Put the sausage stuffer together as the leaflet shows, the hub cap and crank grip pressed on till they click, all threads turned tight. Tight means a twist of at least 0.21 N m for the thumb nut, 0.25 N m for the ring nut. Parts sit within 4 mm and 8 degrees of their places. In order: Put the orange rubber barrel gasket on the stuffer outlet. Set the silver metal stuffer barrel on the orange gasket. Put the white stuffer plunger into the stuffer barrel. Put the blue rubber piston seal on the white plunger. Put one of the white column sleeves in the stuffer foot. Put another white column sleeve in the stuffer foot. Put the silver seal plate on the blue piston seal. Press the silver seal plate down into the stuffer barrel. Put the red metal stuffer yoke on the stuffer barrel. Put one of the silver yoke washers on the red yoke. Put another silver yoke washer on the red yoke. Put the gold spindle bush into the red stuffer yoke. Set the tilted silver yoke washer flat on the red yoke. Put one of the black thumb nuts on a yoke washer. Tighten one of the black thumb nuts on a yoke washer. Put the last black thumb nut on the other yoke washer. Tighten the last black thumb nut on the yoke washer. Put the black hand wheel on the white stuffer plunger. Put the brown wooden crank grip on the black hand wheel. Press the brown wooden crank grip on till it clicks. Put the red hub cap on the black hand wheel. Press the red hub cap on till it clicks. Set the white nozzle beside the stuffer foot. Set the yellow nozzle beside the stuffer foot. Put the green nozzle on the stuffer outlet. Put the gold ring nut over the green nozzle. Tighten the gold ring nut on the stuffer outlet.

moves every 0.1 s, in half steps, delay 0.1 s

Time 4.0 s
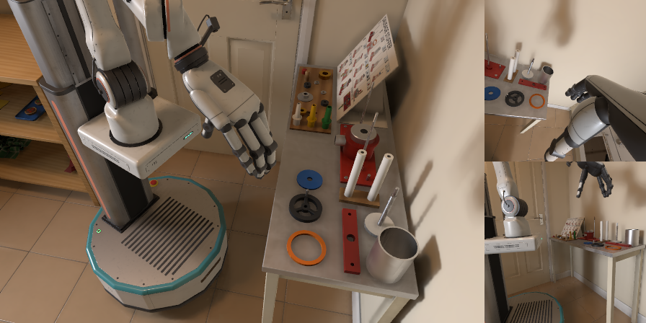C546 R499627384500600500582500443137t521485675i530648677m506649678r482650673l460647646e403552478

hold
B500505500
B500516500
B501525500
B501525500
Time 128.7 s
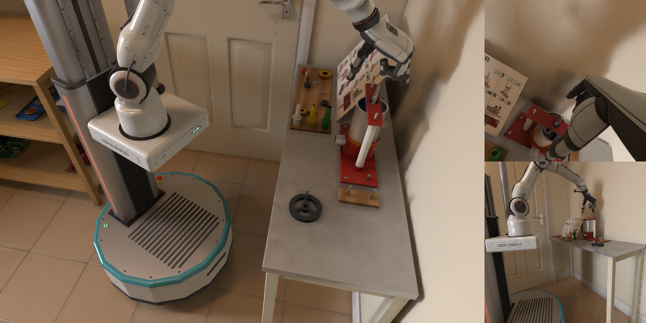C546 R601638472504599511598498481084t521495677i521637679m509562606r486557594l470555585e462561471

R475520590496494502500t500511500i500494499
R477530594494492501500t500511500i500492499
R479538595496492502500t500512500i500490500
R479548591496492502500t500511500i500490500
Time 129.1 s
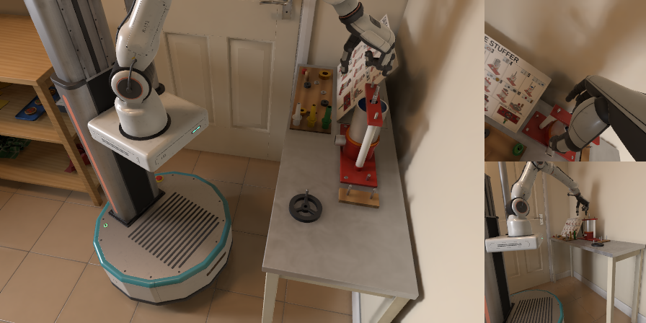C546 R596644492503600507599498486062t521511677i521626678m509562606r486557594l470555585e460560477

R480556586497492500500t500509500i500489500
R484560582497492500500t500508495i500489498
R487564579497492500500t500509489i500489491
R489566575497494500500t501508485i502488481
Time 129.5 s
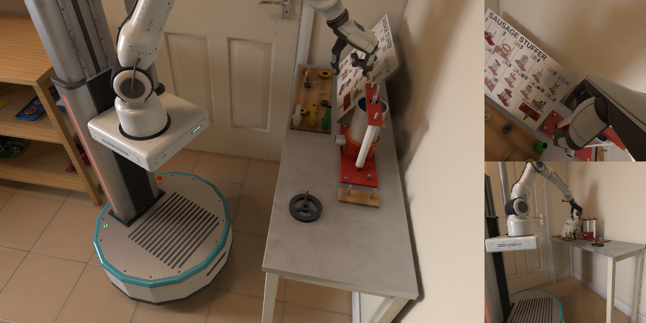C546 R593658510502600504600499492041t521524671i521610675m509562606r486557594l470555585e463562483

R489568575499494502500t500504491i502489482
R491570577499494502500t501504490i502490489
R492568575498496499500t502509492i502490497
R492568575498496499500t502512494i501494499
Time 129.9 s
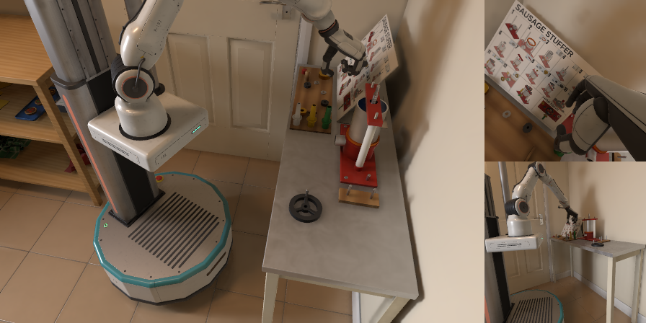C546 R592674527500600502600500496025t523532657i524595657m509562606r486557594l470555585e469567490

R489568575498496499500i500495500
R490568574500496500500t501505499
R492568575500496500500t500503500
R492568575
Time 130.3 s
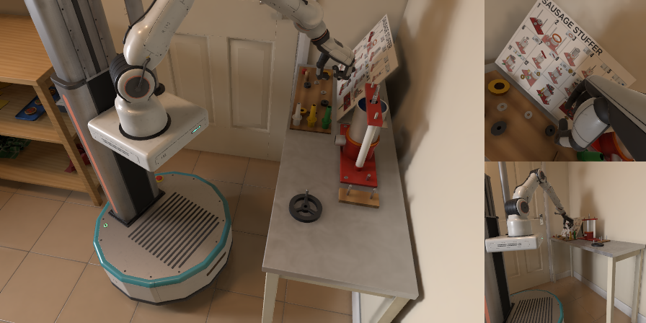C546 R590689544500600500600500499013t524542654i524591657m509562606r486557594l470555585e475575499

R491568572500498497500t500498500i501498499
R493560561t500502498i501494498m500500497r500500497l501500497
R496550548t500500499i500499499m500500499r500500499l501500500
R497526523t500501501i499502501m500500501r500500501l500500501
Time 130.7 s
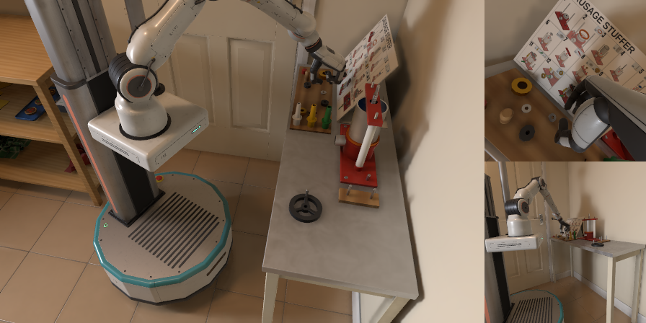C546 R589703557500600500600500500011t524543653i525587655m509562604r486557592l470555583e480583508

R498506506t500500501
hold
hold
hold
hold
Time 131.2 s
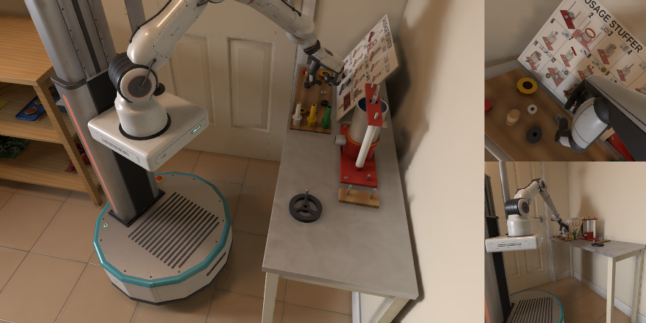C546 R589704558501600500600499500012t524543654i525590657m509562606r486557594l470555585e480584508

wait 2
R500498497
hold
R498498499
hold
R497506500
R498520499
